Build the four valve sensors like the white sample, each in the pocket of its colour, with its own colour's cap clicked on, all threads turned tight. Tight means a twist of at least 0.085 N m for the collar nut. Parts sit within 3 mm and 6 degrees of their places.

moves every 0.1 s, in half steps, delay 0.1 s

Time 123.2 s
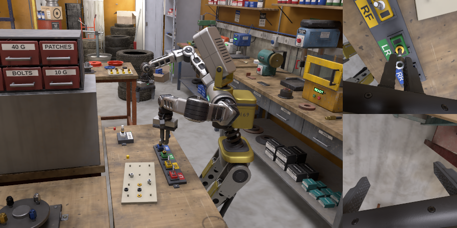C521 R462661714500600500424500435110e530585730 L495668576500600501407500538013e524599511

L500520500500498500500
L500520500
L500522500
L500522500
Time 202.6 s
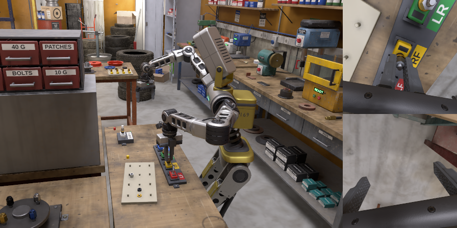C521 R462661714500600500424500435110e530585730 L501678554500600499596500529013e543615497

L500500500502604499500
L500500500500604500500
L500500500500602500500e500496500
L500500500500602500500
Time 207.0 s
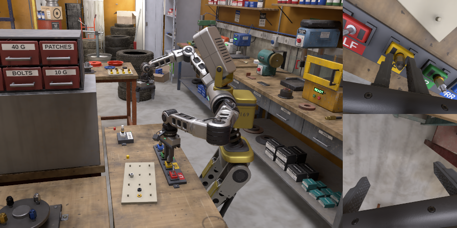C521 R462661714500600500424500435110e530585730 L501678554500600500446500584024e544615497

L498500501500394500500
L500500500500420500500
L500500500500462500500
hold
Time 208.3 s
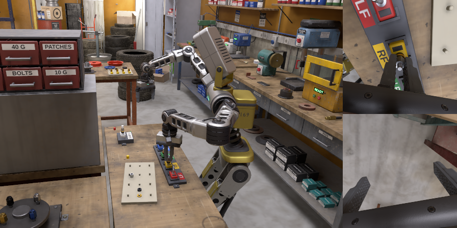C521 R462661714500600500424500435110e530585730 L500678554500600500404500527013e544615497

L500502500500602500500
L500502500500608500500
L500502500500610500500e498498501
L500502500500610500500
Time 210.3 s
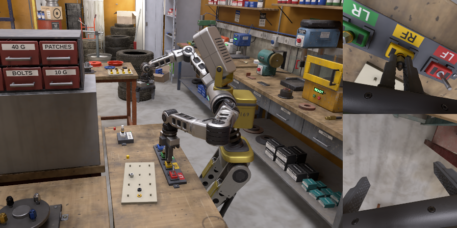C521 R462661714500600500424500435110e530585730 L501678554500600500535500407013e544616497

L500500500500586500500
L500500500500542500500
hold
hold
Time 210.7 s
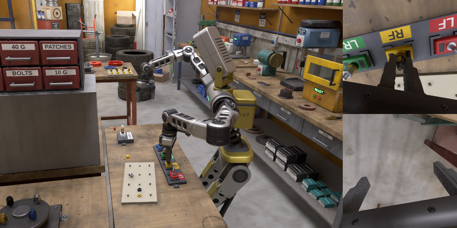C521 R462661714500600500424500435110e530585730 L501678554499600500478500402013e544616497

L500500500500502500516
hold
hold
hold
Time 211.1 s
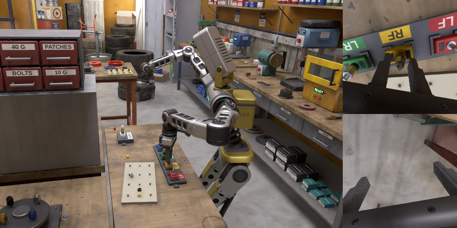C521 R462661714500600500424500435110e530585730 L501678554499600500477500403029e544616497

L500496500
L500468500
L499440498
L493428490500494500500e509480500
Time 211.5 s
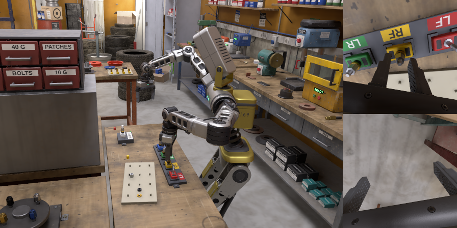C521 R462661714500600500424500435110e530585730 L501674554499600500477500403029e544615497

L485430478500484500500
L476454463499474498500
L470484450499466498500
L466504443500464500500
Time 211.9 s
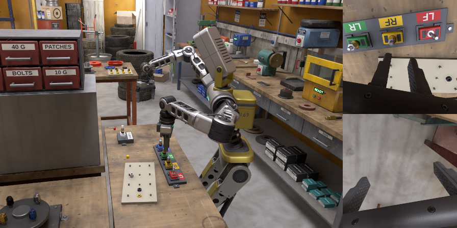C521 R462661715500600500424500435110e530585730 L497662550500600500488500401029e546613497

L466512443500462500500
L465518446500462500500
L465522446498464501500
L464522444498464501500
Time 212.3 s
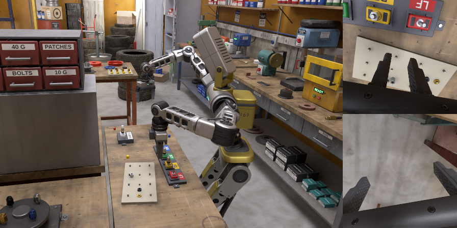C521 R462661714500600500424500435110e530585730 L489664536500600500520500402029e549615496

L464522444500462500500
L467522445500462500500
L465522446498462501500
L465522446498462501500
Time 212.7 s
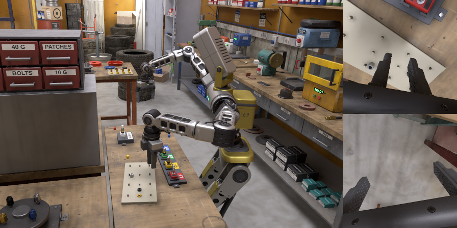C521 R462661714500600500424500435110e530585730 L481669523500600500548500412029e548617496

L465522446498464501500e487492504
L468526447500466500500e485492505
L470526450501466502500e483494506
L477530462498474501500
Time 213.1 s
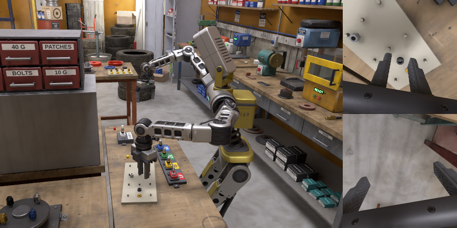C521 R462661714500600500424500435110e530585730 L474675511500600500570500429029e545615497

L484526476498484501500
L492518488
hold
hold
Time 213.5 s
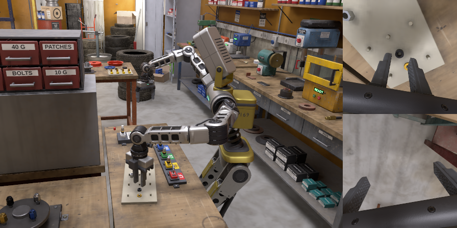C521 R462661714500600500424500435110e530585730 L471679507500600500577500437029e542615498

hold
hold
L500508500
L500518500
L500522500
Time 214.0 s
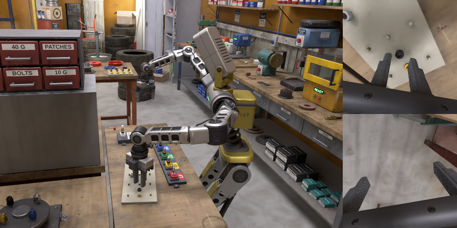C521 R462661714500600500424500435110e530585730 L471681507500600500577500436029e542616498

L500520500
L498516501
L498514501
L500516500
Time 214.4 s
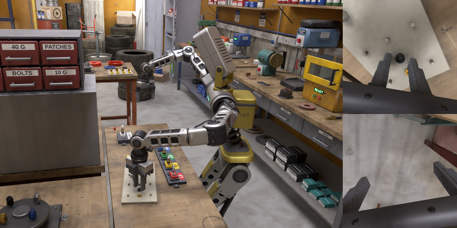C521 R462661714500600500424500435110e530585730 L471685507500600500577500436029e541616498

L500514500
L500508500
hold
hold
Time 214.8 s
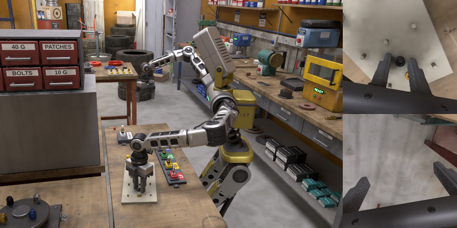C521 R462661714500600500424500435110e530585730 L471687507500600500577500436029e541617498

L500500500500500500471
hold
hold
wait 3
L518488514
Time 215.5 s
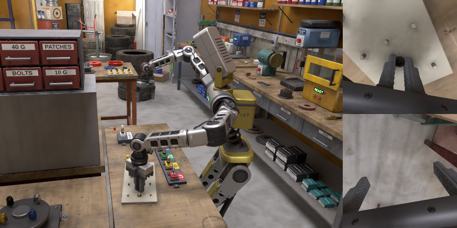C521 R462661714500600500424500435110e530585730 L471687507500600500577500436015e541617498

L538474528
L554462539
L564456545
L565454549
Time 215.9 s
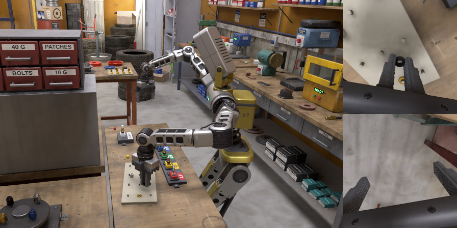C521 R462661714500600500424500435110e530585730 L478682512500600499577500436015e548618496

L567454548
L568454550
L567456548
L562460546
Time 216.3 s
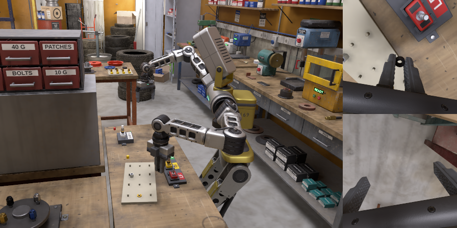C521 R462661714500600500424500435110e530585730 L493672523499600499577500436015e559623494

L555468540
L541486529
L525504519
L511506510
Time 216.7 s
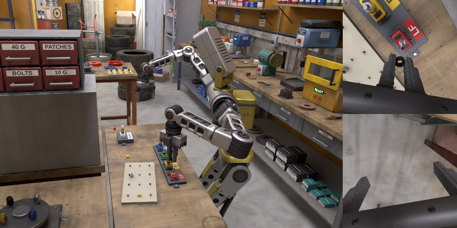C521 R462661714500600500424500435110e530585730 L504665531499600499577500436015e564626493

hold
hold
L500502500
hold
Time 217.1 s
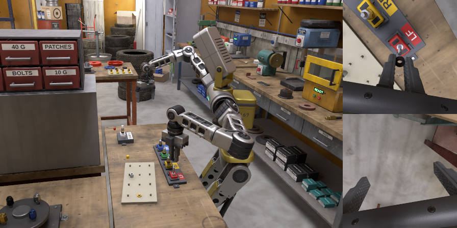C521 R462661714500600500424500435110e530585730 L506666533500600499577500436015e565626493

L500510500
L500518500
L503520501
L502520499
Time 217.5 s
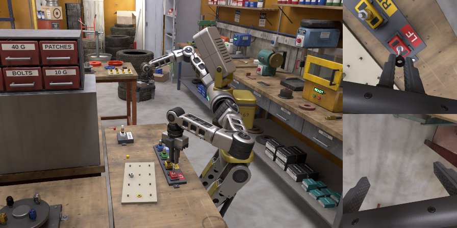C521 R462661714500600500424500435110e530585730 L506668533500600499577500436015e565626493

L500522500
L500524500
L500530500
L500536500
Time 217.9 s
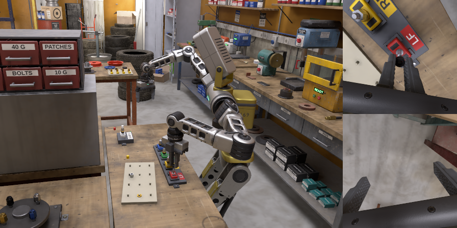C521 R462661714500600500424500435110e530585730 L506674533500600499577500436015e566627493

L500536500
L500534500
L500520500
hold
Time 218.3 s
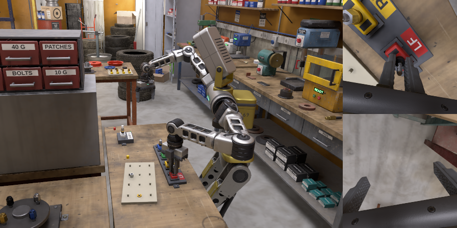C521 R462661714500600500424500435110e530585730 L506681533500600499577500436015e567627493

hold
L500500500500500500514
hold
hold
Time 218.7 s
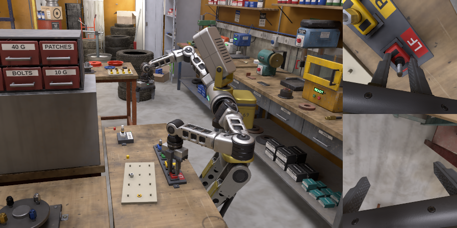C521 R462661714500600500424500435110e530585730 L506682533500600499577500436029e567627493

hold
L500486500
L500460500
L500440500
L498432501
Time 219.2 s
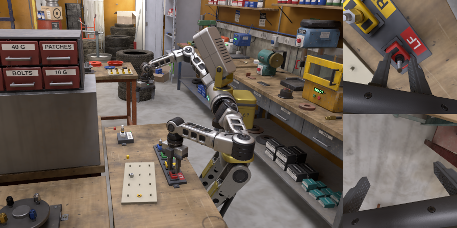C521 R462661714500600500424500435110e530585730 L506680533500600499577500436029e567627493

L491442491
L475462476
L458488458
L444508443
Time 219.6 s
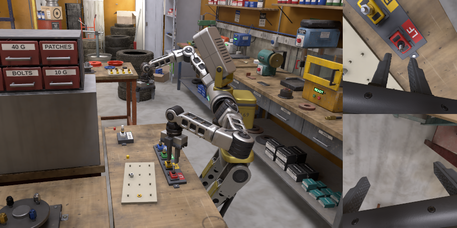C521 R462661715500600500424500435110e530585730 L505666531500600499577500436029e564625493

L436520435
L432526433
L434526432
L434526432e460480508
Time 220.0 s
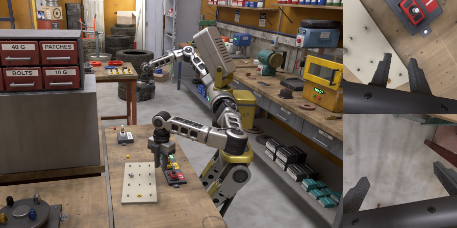C521 R462661714500600500424500435110e530585730 L492668518500600500577500436029e558622494

L435528433e456478510
L438528439e452480512
L450530451e457488512
L469530468e473494508
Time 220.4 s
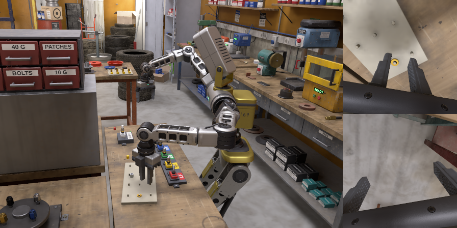C521 R462661714500600500424500435110e530585730 L476675502501600500577500436029e548618496

L485524483e487500504
Le496498502
hold
hold
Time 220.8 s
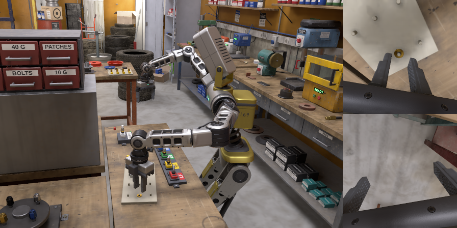C521 R462661714500600500424500435110e530585730 L472680498500600500577500436029e544617497

hold
L498510501
L498520501
L500522500
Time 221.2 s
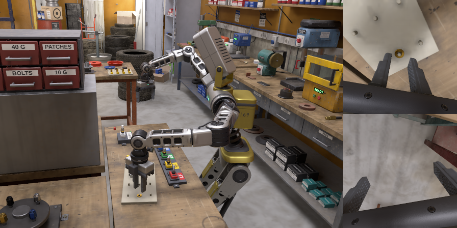C521 R462661714500600500424500435110e530585730 L472680498500600500577500436029e544617497

L500520500
L500518500
L500516500
L500516500
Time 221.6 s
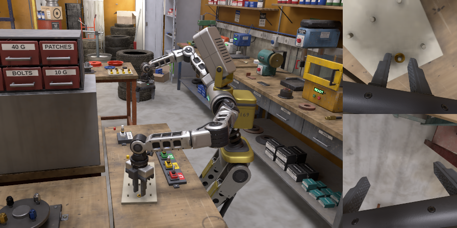C521 R462661714500600500424500435110e530585730 L472685498500600500577500436029e543618497

L500514500
L500508500
hold
L500502500500500500471
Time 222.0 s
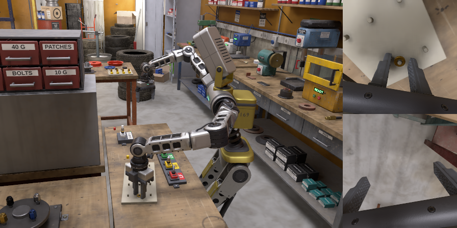C521 R462661714500600500424500435110e530585730 L472687498500600500577500436029e542618497

hold
hold
hold
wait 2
L500476500
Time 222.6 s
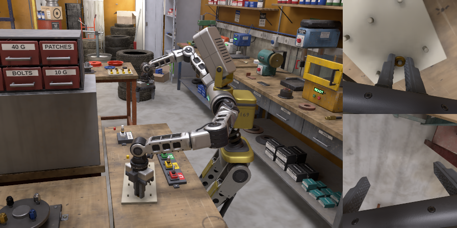C521 R462661714500600500424500435110e530585730 L472687498500600500577500436018e542618497

L503450501
L513440514
L527446529
L545456547
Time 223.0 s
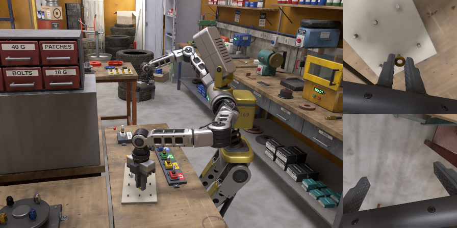C521 R462661714500600500424500435110e530585730 L474678500500600499577500436018e545617497

L560466560
L567472566
L568476569
L568478569
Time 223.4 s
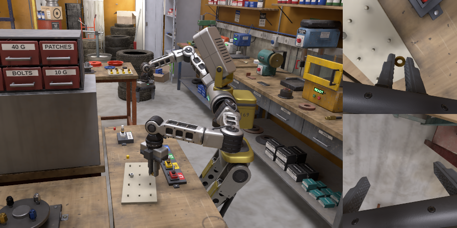C521 R462661714500600500424500435110e530585730 L485671511499600499577500436018e555621494

L566478568
L564480565
L559486558
L543500544
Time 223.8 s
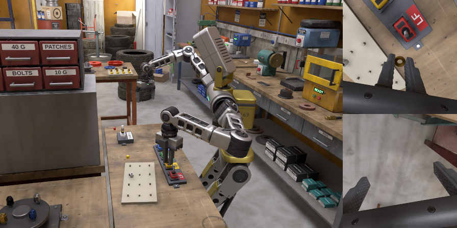C521 R462661714500600500424500435110e530585730 L501665527499600499577500436018e563624493

L525512528
L510510513
L504504503
hold
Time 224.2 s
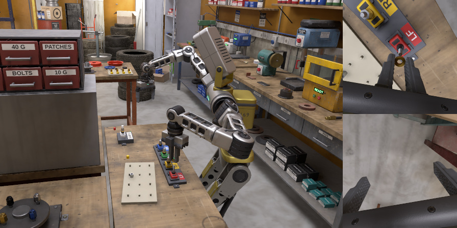C521 R462661714500600500424500435110e530585730 L506667533500600499577500436018e565626493

hold
L500510500
L501518502
L503520501
L502520499
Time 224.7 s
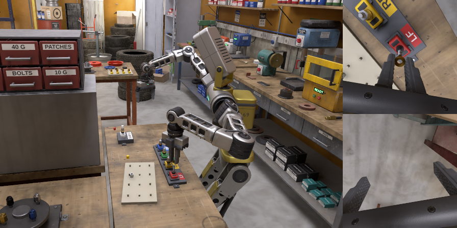C521 R462661714500600500424500435110e530585730 L506669533500600499577500436018e565626493

L500520500
L498520501
L500524500
L500528500
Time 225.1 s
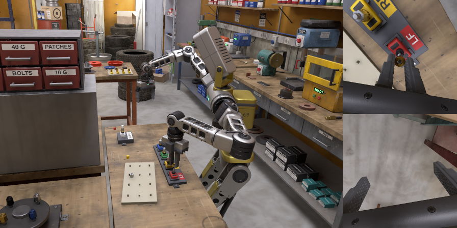C521 R462661714500600500424500435110e530585730 L506673533500600499577500436018e566626493

L500530500
L500526500
L500516500
hold
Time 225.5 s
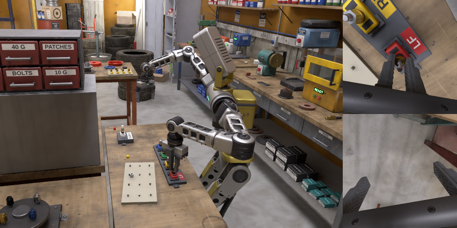C521 R462661714500600500424500435110e530585730 L506680533500600499577500436018e567627493

hold
L500500500500500500511
hold
hold
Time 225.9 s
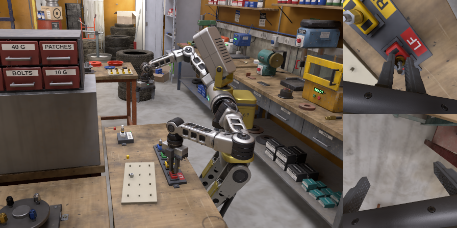C521 R462661714500600500424500435110e530585730 L506680533500600499577500436029e567627493

hold
L500496500
L500468500
L500440500
L498430501500498500500
